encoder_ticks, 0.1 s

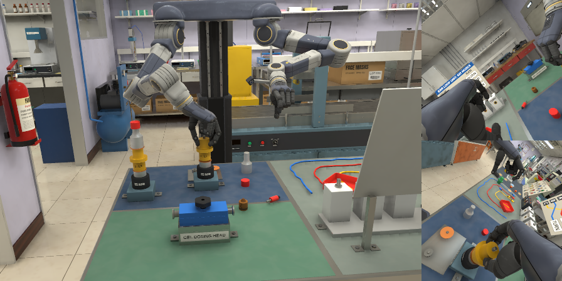R joints 32 52 -52 68 73 -88 -66, 537 -134 155, 0 0 -100, 7 100 0, 24, tips 14 27 124, 24 66 125, 6 65 125, -10 40 59, -21 40 54. L joints 59 72 -120 122 -15 -58 93, 491 126 212, 51 -10 -85, -84 17 -52, 34, tips 15 -13 109, 15 -81 110, 6 -43 74, -10 -40 66, -22 -39 59. Torso joints 706. Base. Camera 1572 -254 488, -94 13 -30, 14 99 -3
2407,2641,1457,2821,2884,1047,1300,24,14,27,124,24,66,125,6,65,125,-10,40,59,-21,40,54,2717,2864,683,3432,1874,1390,3108,34,15,-13,109,15,-81,110,6,-43,74,-10,-40,66,-22,-39,59,706,0,0,2048

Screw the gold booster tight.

2465,2558,1444,2971,2736,1138,1585,10,18,43,120,22,59,124,6,58,123,-10,41,57,-21,40,53,2717,2864,683,3431,1875,1390,3107,35,15,-13,109,15,-81,110,6,-43,74,-10,-40,66,-21,-39,59,706,0,0,2048
